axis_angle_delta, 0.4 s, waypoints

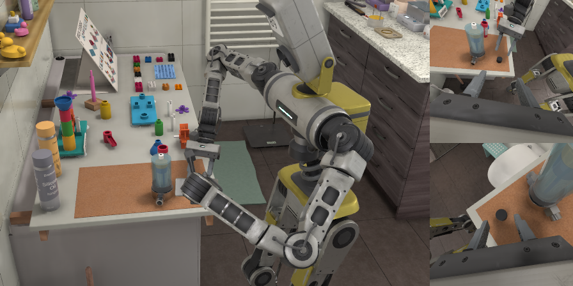R 303 -192 54, 35 46 -82, 80 -60 0, 54. L 384 5 172, -31 -76 -58, -93 38 0, 64. Base. Camera 809 1097 1015, -34 -79 -51, -92 39 2

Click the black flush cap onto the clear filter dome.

right position: 0.9 1.1 -1.8
base: 0.0 0.0 0.0
